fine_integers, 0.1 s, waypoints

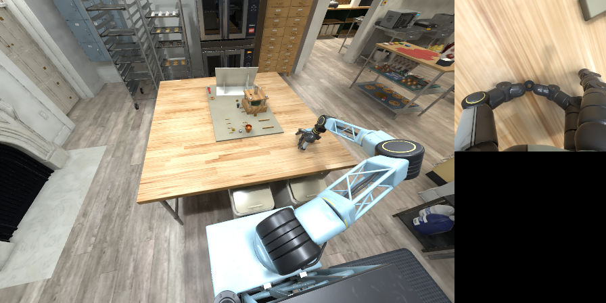R 670 -546 906, 23 16 -96, 84 -52 12, 12, tips 0 -21 157, 30 100 174, 0 15 162, -30 108 169. Base. Camera 13 187 1791, 62 -14 -77, -22 -98 0
67046,-54585,90615,-26809,-15223,-4475,1245,0,-2062,15701,3034,9987,17389,0,1513,16155,-3034,10822,16931,0,0,0

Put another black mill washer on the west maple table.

67028,-54523,90144,-26720,-15120,-4414,0,0,-2008,15645,3034,9993,17383,0,1267,16058,-3034,10677,17078,7,-1,-8
